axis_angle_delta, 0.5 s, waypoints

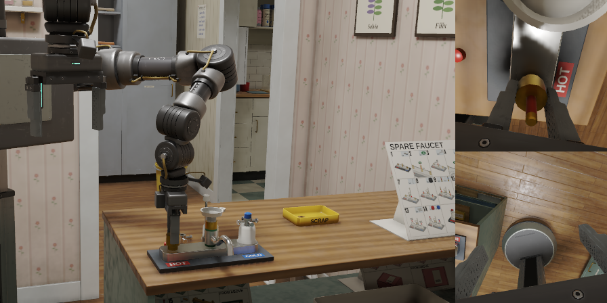R 599 -157 397, 0 0 -100, 0 -100 0, 110. L 454 237 69, 0 0 -100, 83 -56 0, 32. Base. Camera 1433 -717 550, -64 75 -19, 76 65 4

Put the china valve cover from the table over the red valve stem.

right position: 0.0 0.0 0.0
left position: 0.0 0.0 0.6; rotation: 0.03 -0.02 -1.00 1.0; gripper: 4.6
base: 0.0 0.0 0.0
